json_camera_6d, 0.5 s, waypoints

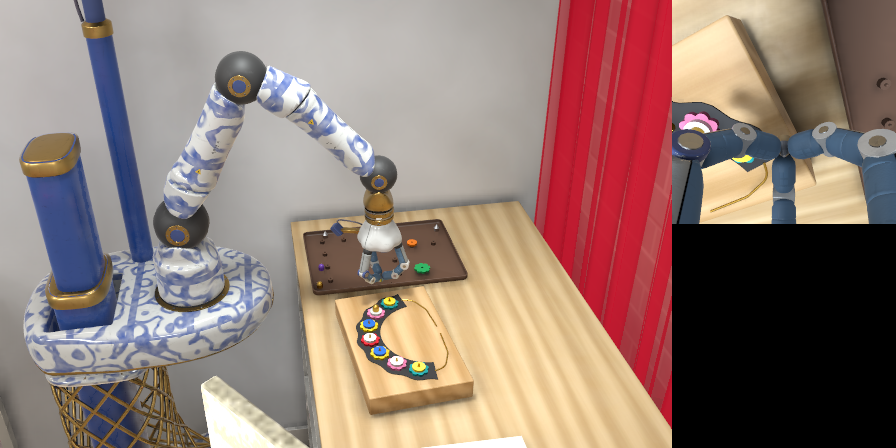R 95 115 1638, 5 85 53, 68 -41 61, 8, tips 0 -12 132, 11 6 132, -10 6 133. Base. Camera 1871, -4 -86 -52
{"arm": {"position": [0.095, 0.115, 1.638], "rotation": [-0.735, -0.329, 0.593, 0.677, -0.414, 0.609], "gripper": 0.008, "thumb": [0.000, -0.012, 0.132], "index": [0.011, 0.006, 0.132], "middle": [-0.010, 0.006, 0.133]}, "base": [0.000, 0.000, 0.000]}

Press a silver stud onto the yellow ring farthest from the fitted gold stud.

{"arm": {"position": [0.139, 0.200, 1.475], "rotation": [-0.734, -0.326, 0.596, 0.678, -0.409, 0.610], "gripper": 0.000, "thumb": [0.000, -0.007, 0.129], "index": [0.004, 0.002, 0.127], "middle": [-0.003, 0.002, 0.128]}, "base": [0.000, 0.000, 0.000]}
